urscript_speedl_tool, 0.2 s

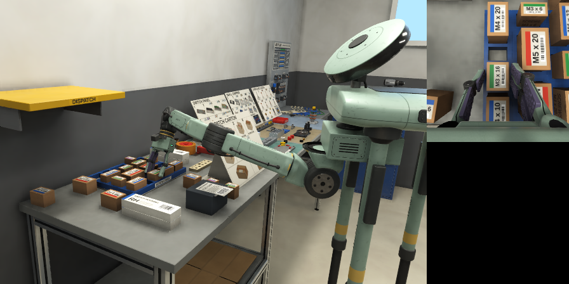R -223 495 1329, -23 88 -41, -87 0 49, 50. Base. Camera 553, 1 26 97, 100 -4 0

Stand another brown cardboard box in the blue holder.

speedl(in_tool([0.008, 0.000, -0.015, 0.00, 0.00, 0.00]), a=5)
rq_move(145)
set_base([0.000, 0.000, 0.00])
